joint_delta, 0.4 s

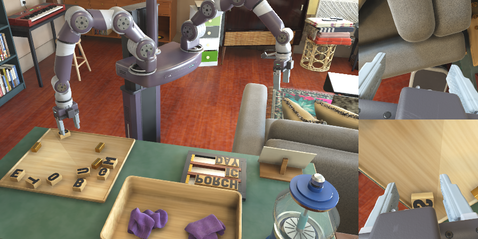R joints 111 37 34 92 2 17 -110, -67 -534 91, 1 0 -100, -4 -100 -1, 64. L joints 6 39 9 80 1 42 -6, 568 234 258, 15 0 -99, 0 -100 0, 94. Torso joints 796. Base. Camera 1038 -1120 895, -53 66 -54, 77 64 3

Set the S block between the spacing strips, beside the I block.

R605565480430487523450500 L500500500500499500501500 B500500500
